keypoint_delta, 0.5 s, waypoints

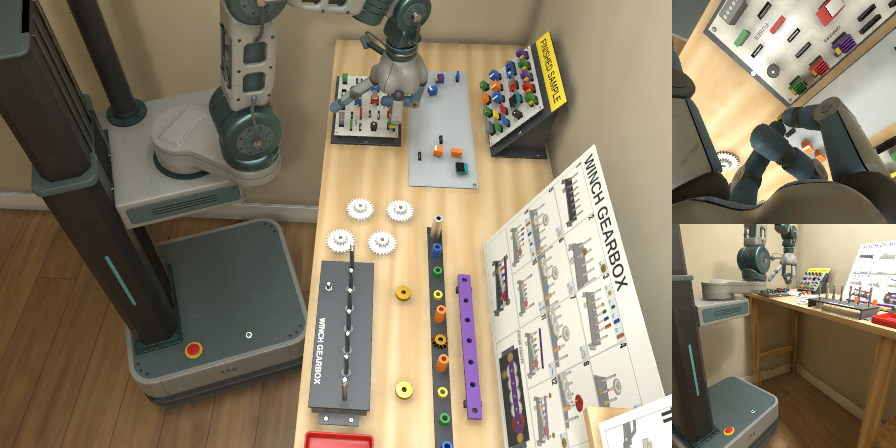R 118 842 900, 1 100 0, 100 -1 -7, 84, tips 0 -126 136, 10 0 154, 0 -23 110, -10 0 154. Base. Camera 1725, -1 81 59, 100 1 0

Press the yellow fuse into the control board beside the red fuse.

R423501562499499500499501500t500500500i486500491m500500500r514500491 B500500500
